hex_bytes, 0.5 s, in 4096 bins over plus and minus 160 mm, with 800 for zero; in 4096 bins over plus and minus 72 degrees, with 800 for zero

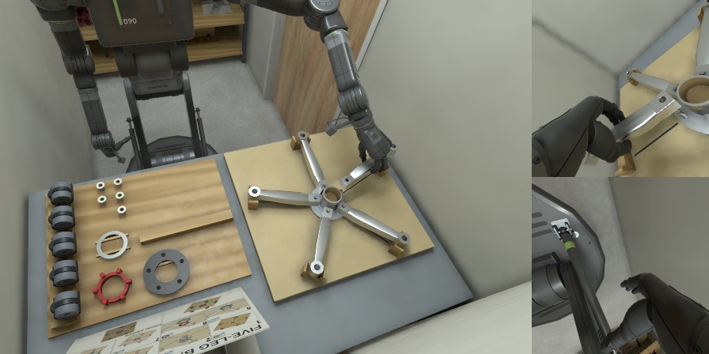R -524 1288 957, 31 54 78, -65 72 -24, 96, tips 15 -12 123, 21 106 124, 4 106 125, -12 107 122, -28 104 102. L 417 822 599, 27 96 3, -57 14 81, 28, tips 15 -24 124, 24 -67 125, 6 -67 125, -10 -42 56, -22 -42 51. Base. Camera 1776, 9 84 54, 99 -11 0

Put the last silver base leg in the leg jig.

8008008008008008000008008008008008008008008008008008008008008008008098098638017F67FCDC4800800800800800800800800800800800800800800800800800800
